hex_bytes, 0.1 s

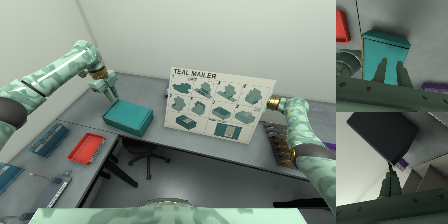R 404 435 472, -77 25 59, -16 82 -55, 0. L -269 395 424, 12 99 -5, 37 0 93, 24. Base. Head 0 50. Camera 530, 0 77 64, 100 0 0

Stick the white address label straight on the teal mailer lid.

7CC7AD7E7800800800FFB800800800800800800C90800800800800800
